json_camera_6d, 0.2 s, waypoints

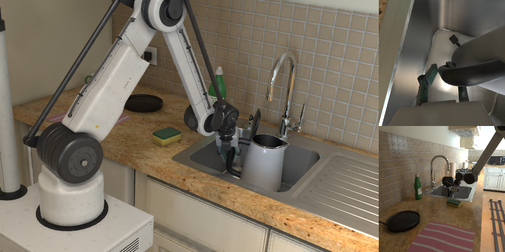R 153 123 1717, 14 67 73, 98 2 -20, 24. Base. Camera 1652, 6 -91 -40
{"arm": {"position": [0.153, 0.123, 1.717], "rotation": [0.153, -0.738, 0.657, 0.979, 0.022, -0.203], "gripper": 0.024}, "base": [0.000, 0.000, 0.000]}

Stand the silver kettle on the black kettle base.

{"arm": {"position": [0.153, 0.115, 1.711], "rotation": [0.132, -0.741, 0.659, 0.976, -0.020, -0.219], "gripper": 0.000}, "base": [0.000, 0.000, 0.000]}
